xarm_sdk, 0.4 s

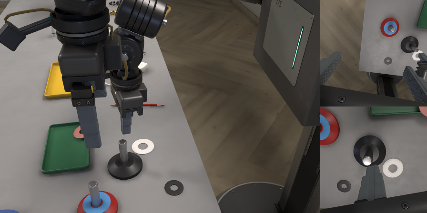R 526 105 118, 8 2 -100, 26 -96 0, 0. L 551 313 323, 0 0 -100, 0 -100 0, 110. Camera 481 693 603, -5 -81 -59, -100 8 -2
right.set_servo_cartesian([525.6, 105.4, 117.8, 179.8, -4.8, 15.2])
right.set_gripper_position(0)
left.set_servo_cartesian([550.5, 313.5, 323.4, 180.0, 0.0, 0.1])
left.set_gripper_position(850)

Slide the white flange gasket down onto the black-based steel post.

right.set_servo_cartesian([502.5, 70.1, 98.2, 179.9, -2.7, 19.4])
right.set_gripper_position(320)
left.set_servo_cartesian([550.5, 313.1, 323.5, 180.0, 0.0, 0.1])
